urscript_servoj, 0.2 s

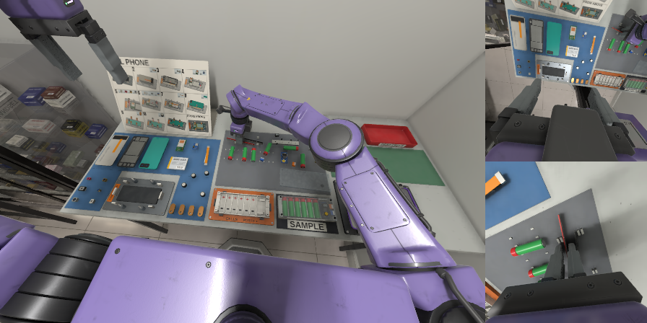R joints 96 -13 60 43 92 88 -55, 575 76 826, 0 0 -100, 98 -18 0, 12. L joints 170 55 41 94 6 -143 84, 406 347 1199, 0 0 -100, 0 -100 0, 94. Torso joints 681. Base. Head 7 58. Camera 119 9 1382, 53 7 -85, 12 -99 0
servoj([1.6823, -0.2201, 1.0516, 0.7543, 1.6073, 1.5403, -0.9637]) # right
rq_move(222) # right
servoj([2.9634, 0.9533, 0.7171, 1.6480, 0.1024, -2.4954, 1.4722]) # left
rq_move(0) # left
set_torso([0.681])
set_base([0.000, 0.000, 0.0000])
set_head([0.1238, 1.0111])

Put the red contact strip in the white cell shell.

servoj([1.6814, -0.2217, 1.0512, 0.7515, 1.6072, 1.5411, -0.9650]) # right
rq_move(254) # right
set_base([0.000, 0.000, -0.0005])
